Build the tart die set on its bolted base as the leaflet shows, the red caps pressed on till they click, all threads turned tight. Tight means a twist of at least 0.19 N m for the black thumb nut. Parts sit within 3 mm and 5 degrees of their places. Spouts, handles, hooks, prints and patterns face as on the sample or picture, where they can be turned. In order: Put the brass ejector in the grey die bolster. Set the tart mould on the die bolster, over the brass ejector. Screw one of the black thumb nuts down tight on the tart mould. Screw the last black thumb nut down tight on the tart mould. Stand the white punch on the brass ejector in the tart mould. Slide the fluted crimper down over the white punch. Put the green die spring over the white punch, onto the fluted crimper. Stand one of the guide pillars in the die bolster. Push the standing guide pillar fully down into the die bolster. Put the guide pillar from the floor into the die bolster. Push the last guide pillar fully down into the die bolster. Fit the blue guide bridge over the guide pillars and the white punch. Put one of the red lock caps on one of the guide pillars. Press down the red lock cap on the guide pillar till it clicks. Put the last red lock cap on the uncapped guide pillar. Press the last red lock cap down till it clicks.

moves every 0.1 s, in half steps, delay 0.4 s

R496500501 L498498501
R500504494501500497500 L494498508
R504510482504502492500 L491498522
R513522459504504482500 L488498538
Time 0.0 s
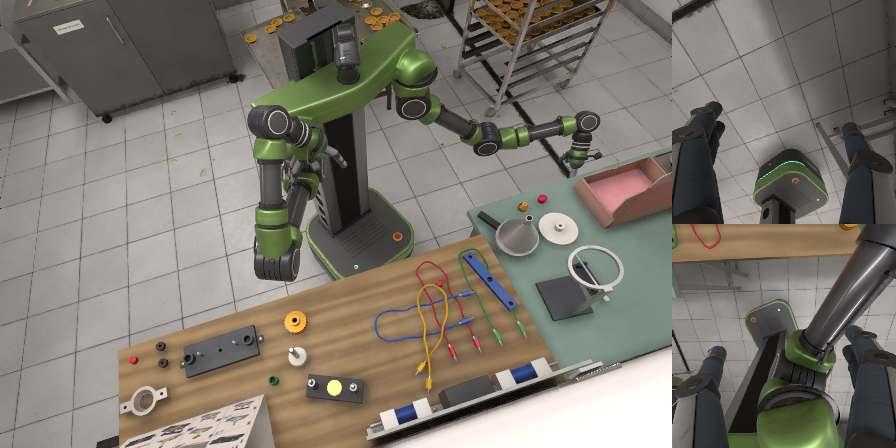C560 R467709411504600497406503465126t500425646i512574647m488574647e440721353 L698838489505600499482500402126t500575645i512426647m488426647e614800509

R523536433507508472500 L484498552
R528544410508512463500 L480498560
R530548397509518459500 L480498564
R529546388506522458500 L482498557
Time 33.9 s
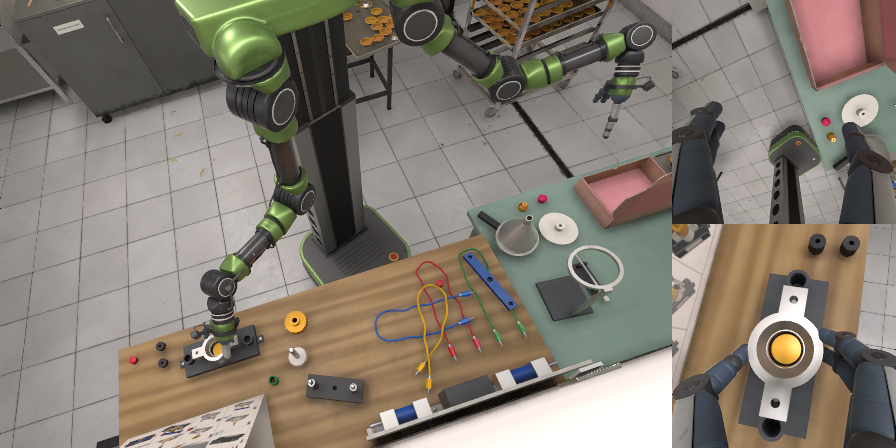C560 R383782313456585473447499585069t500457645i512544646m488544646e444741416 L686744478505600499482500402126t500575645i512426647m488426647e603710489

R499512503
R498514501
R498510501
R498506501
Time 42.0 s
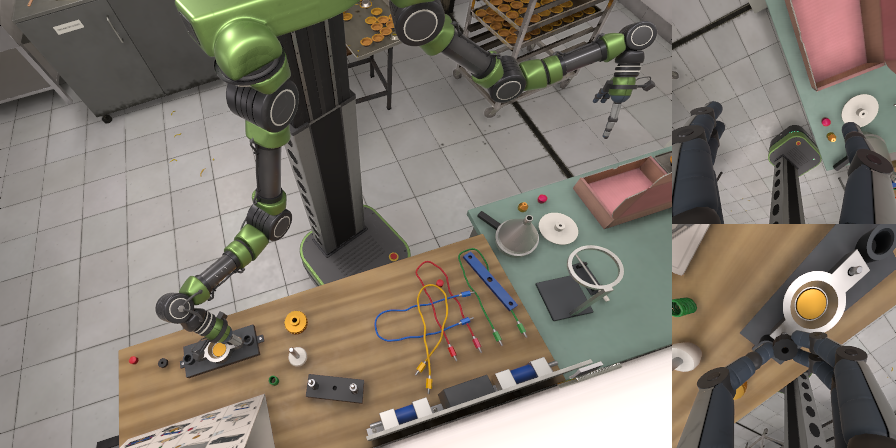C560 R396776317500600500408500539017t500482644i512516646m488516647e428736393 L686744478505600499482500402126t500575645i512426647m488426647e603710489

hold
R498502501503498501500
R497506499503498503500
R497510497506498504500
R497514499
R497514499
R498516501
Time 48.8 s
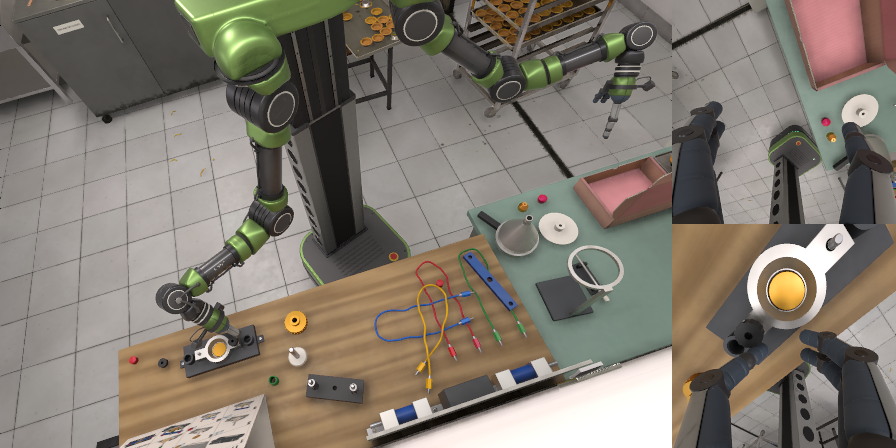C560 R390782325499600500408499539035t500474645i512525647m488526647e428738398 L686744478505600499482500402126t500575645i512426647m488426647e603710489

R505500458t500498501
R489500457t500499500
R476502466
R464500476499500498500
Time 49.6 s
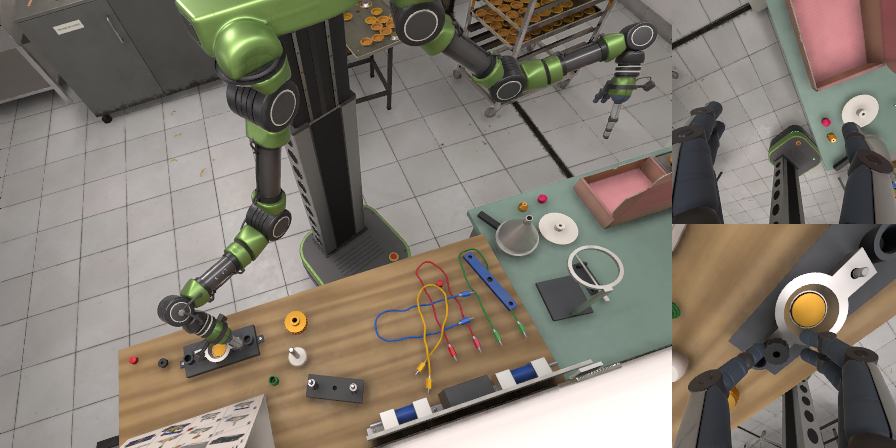C560 R392782316499600500408499539037t500471646i512525647m488526647e427736393 L686744478505600499482500402126t500575645i512426647m488426647e603710489

R480500541t500507498
R494500544
R510500541
R523500535
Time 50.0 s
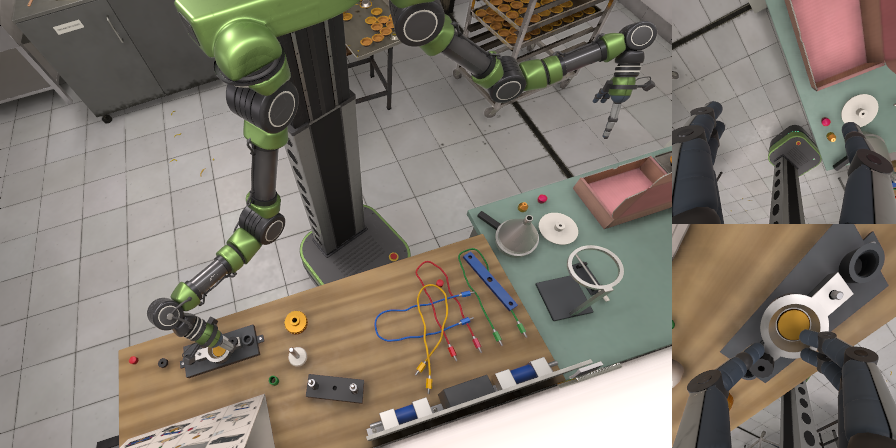C560 R386782315500600500408500539039t500469646i512525647m488526647e423734390 L686744478505600499482500402126t500575645i512426647m488426647e603710489

R533500522t500498501
R537500508t500497501
R539502495t500495502
R536502481t500493502
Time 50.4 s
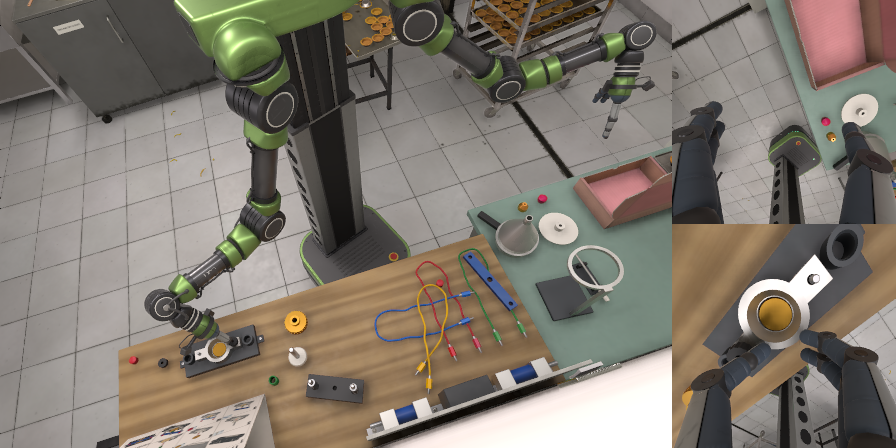C560 R384782321500600500408500539031t500477644i512525647m488526647e424736393 L686744478505600499482500402126t500575645i512426647m488426647e603710489

R529502469t500492502
R518502460t500492502
R500500458t500493501
R484500461
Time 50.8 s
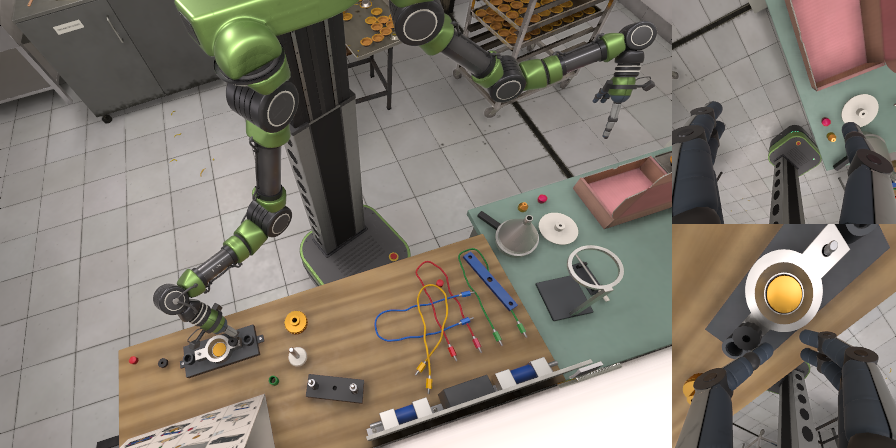C560 R389782324500600500408500539028t500480644i512525647m488526647e427737397 L686744478505600499482500402126t500575645i512426647m488426647e603710489

R471500472t500500499
R464500483t500503499
R461500497t500504499
R460498506t500505500
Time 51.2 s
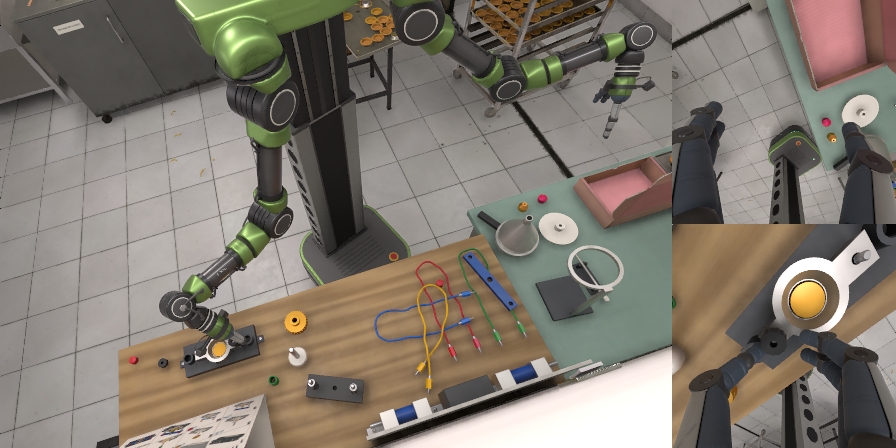C560 R394782319500600500408500538037t500471646i512525647m488526647e428737395 L686745478505600499482500402126t500575645i512426647m488426647e603710489

R470498510t500506499
Rt500508499
hold
R498500505t500505499
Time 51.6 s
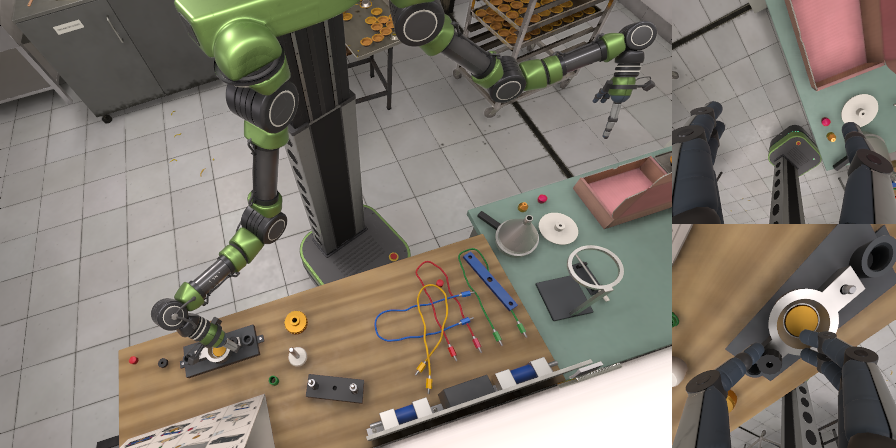C560 R389782315500600500408500538039t500469646i512525647m488526647e424735390 L686744478505600499482500402126t500575645i512426647m488426647e603710489

hold
hold
R500500506t500501500
R499502509t500499500
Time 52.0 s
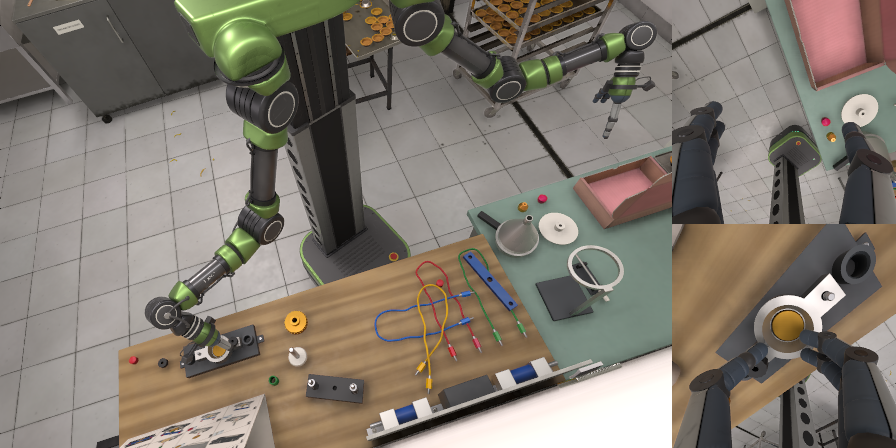C560 R385782316500600500408500539034t500474645i512525647m488526647e422734390 L686744478505600499482500402126t500575645i512426647m488426647e603710489

R496502514t500498501
R496502518t500497501
R496502520t500497501
R498502520t500496501
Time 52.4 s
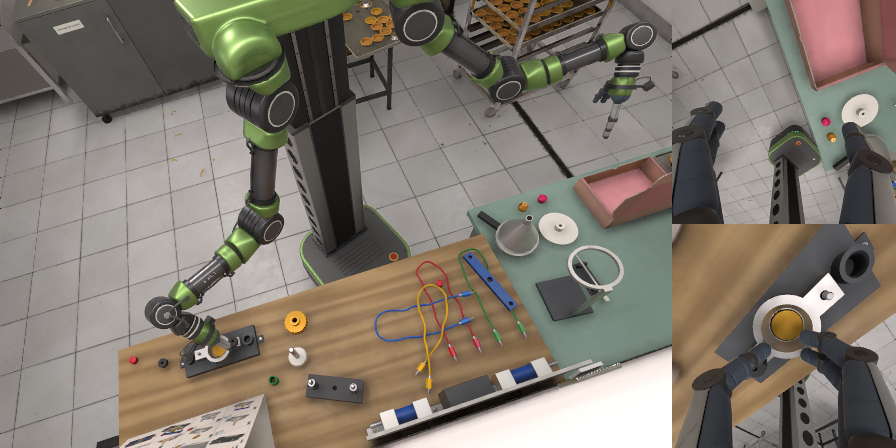C560 R385782316500600500408500539031t500477645i512525647m488526647e422734390 L686744478505600499482500402126t500575645i512426647m488426647e603710489

R500502519t500495501
R503502520
R505502520t500494501
R507502519t500493501
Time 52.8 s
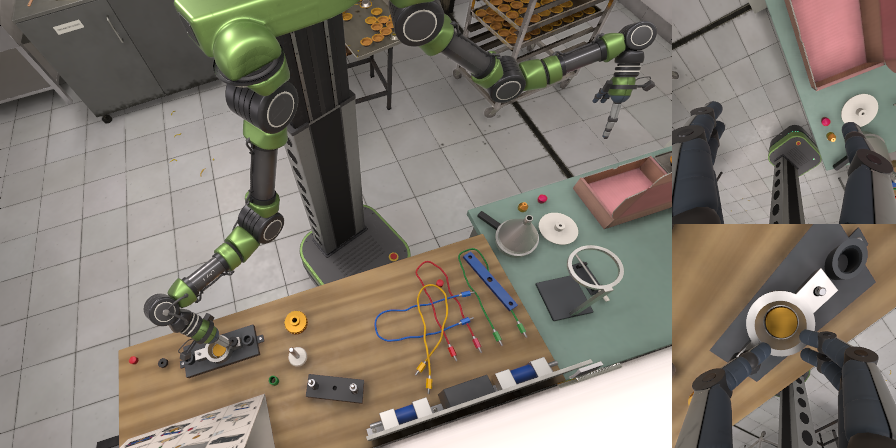C560 R384782318500600500408500539031t500477645i512525647m488526647e422735391 L686744478505600499482500402126t500575645i512426647m488426647e603710489

R508502518t500492501
R512502515
R513502514t500491501
R517502511
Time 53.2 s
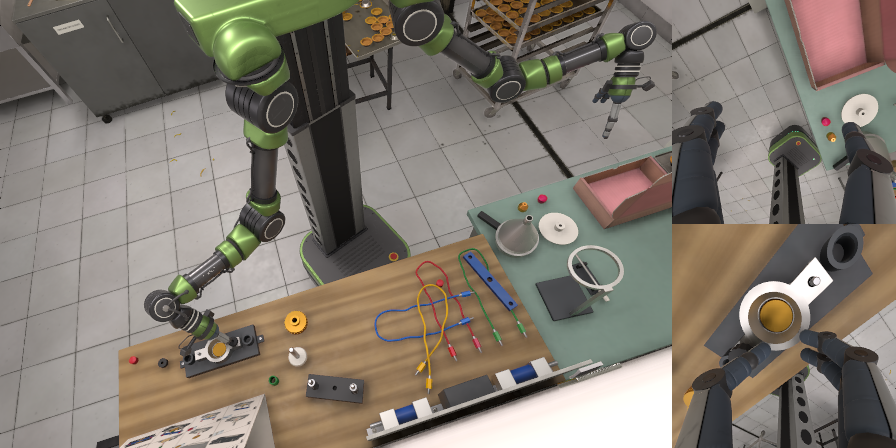C560 R383782320500600500408500539031t500477645i512525647m488526647e423735392 L686744478505600499482500402126t500575645i512426647m488426647e603710489

R518502509t500490502
R518502504
R518502502t500489502
R519502500
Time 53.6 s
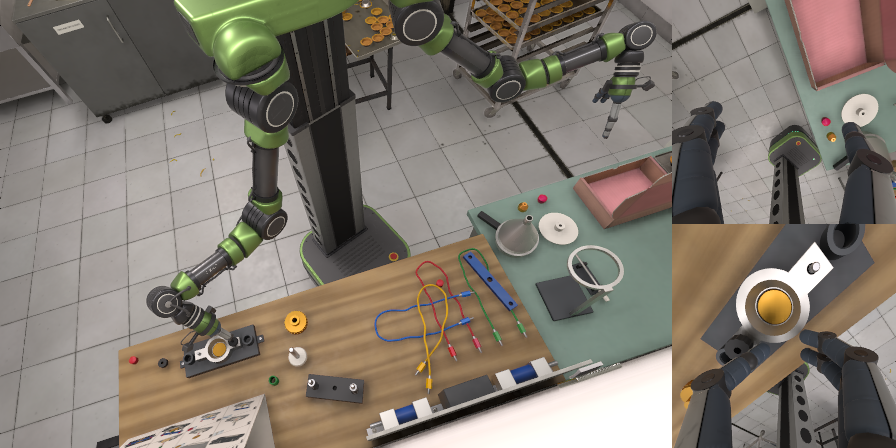C560 R385782323500600500408500539032t500476645i512525647m488526647e424736394 L686744478505600499482500402126t500575645i512426647m488426647e603710489

R518502496t500488502
R518502492
R516502490
R513502489
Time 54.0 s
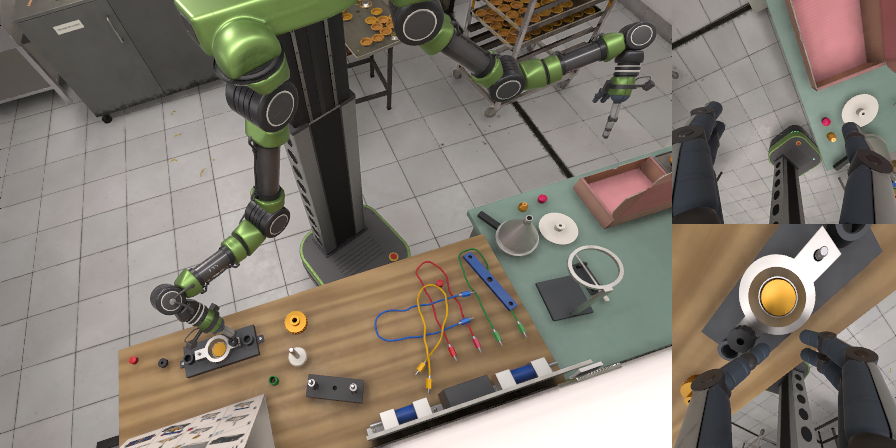C560 R387782325500600500408500539032t500476645i512525647m488526647e426737396 L686744478505600499482500402126t500575645i512426647m488426647e603710489

R511500488t500496501
R511500488t500499500
R509500489t500502500
R507500489t500504500
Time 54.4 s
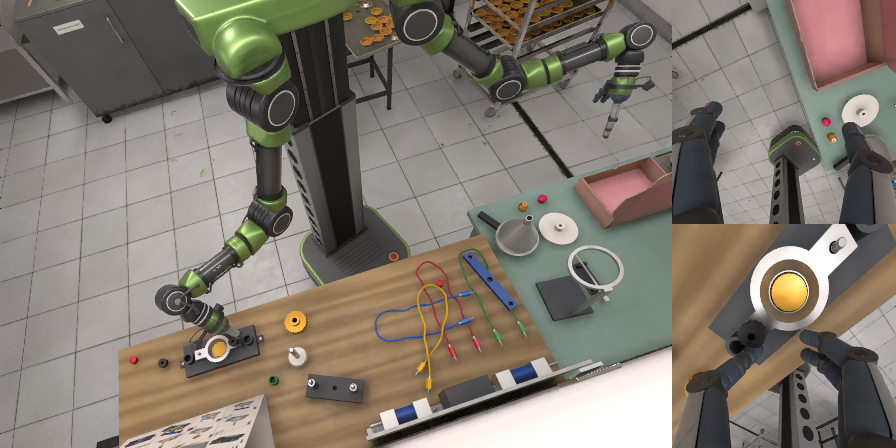C560 R390782324500600500408500538041t500467646i512525647m488526647e428737397 L686744478505600499482500402126t500575645i512426647m488426647e603710489

R506500487t500505499
R504500488t500505499
R502500487t500505499
R499500485t500505499
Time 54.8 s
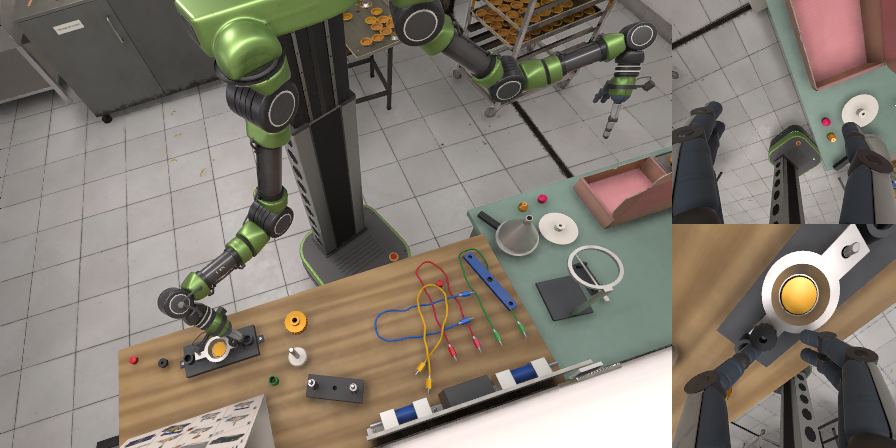C560 R392782322500600500408500538042t500466647i512525647m488526647e428737396 L686744478505600499482500402126t500575645i512426647m488426647e603710489

R497498484t500505499
R492498484t500505499
R490498484t500505499
R487500487t500505499
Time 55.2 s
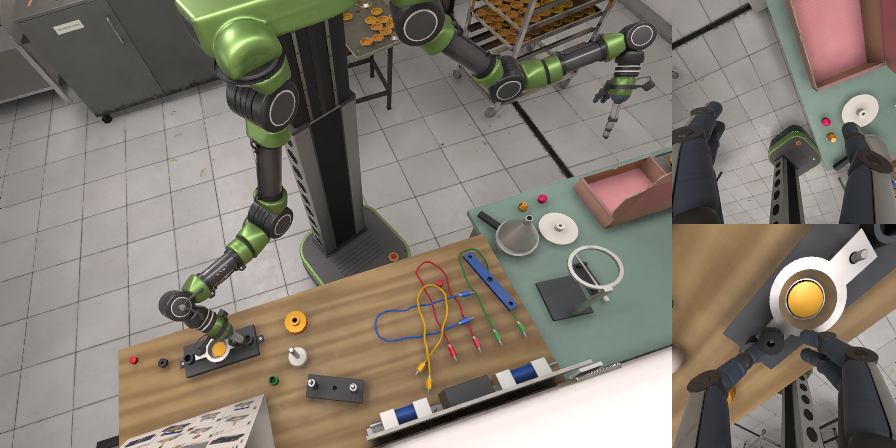C560 R393782320500600500408500538038t500470646i512525647m488526647e428737395 L686744478505600499482500402126t500575645i512426647m488426647e603710489

R485500488t500506499
hold
hold
Rt500507499
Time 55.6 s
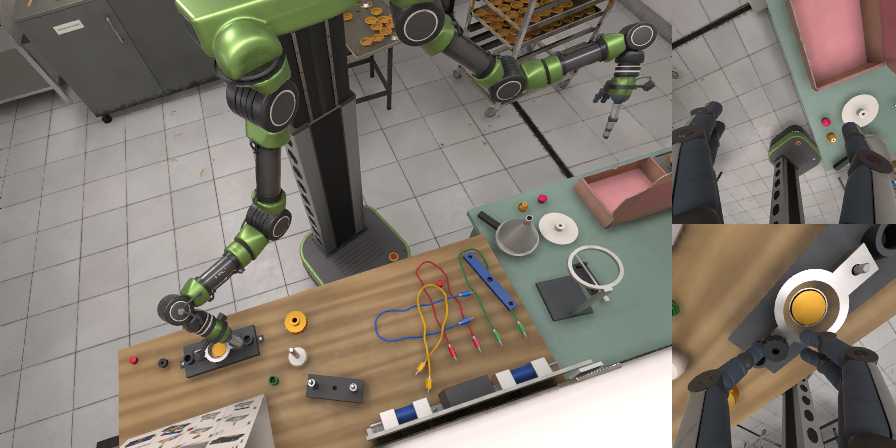C560 R393782317500600500408500538037t500471646i512525647m488526647e427736394 L686744478505600499482500402126t500575645i512426647m488426647e603710489

hold
hold
R501500497t500507498
R511500494t500504499i500496500m500495500
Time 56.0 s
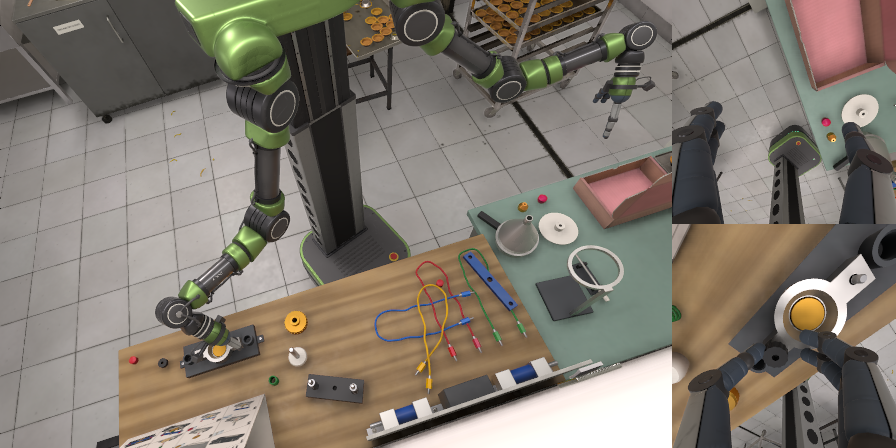C560 R392782316500600500408500538037t500471646i512525647m488526647e426736392 L686744478505600499482500402126t500575645i512426647m488426647e603710489

R517498500500492500500t500502500i500495500
R520496508500486500500t500499500m500495500
R515498512500486500500i500495500m500494500
Ri500495500m500494500
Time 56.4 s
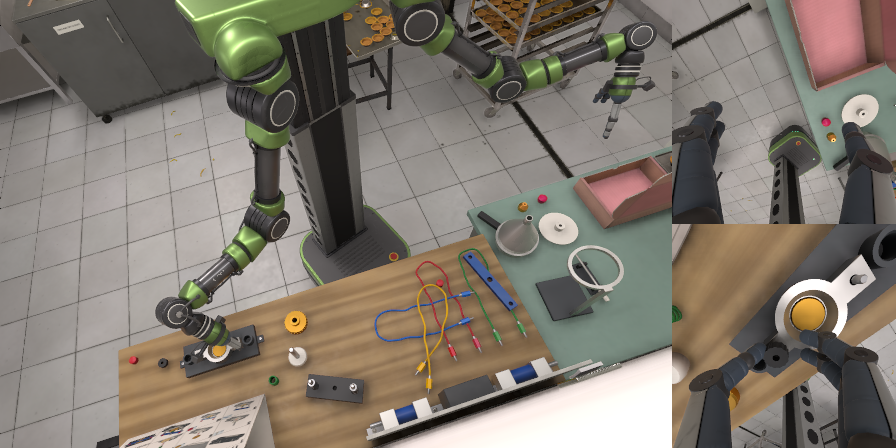C560 R392782316500600500408500539035t500473646i512525647m488525647e426736392 L686744478505600499482500402126t500575645i512426647m488426647e603710489

Ri500495500m500494500
Ri500495500m500497500
Rt500504499i500497499m500496498
Rt500514496i500490496m500489496
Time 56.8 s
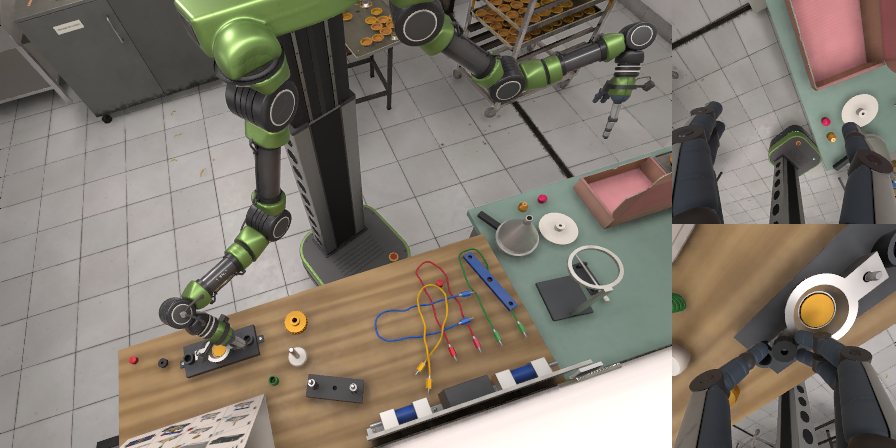C560 R395782317500600500406500533029t500473645i512520647m488519647e427736393 L686744478505600499482500402126t500575645i512426647m488426647e603710489

Rt500525490i500482492m500481491
Rt500528486i500477489m500476488
Rt500524488
Rt500525488i500476489m500475488
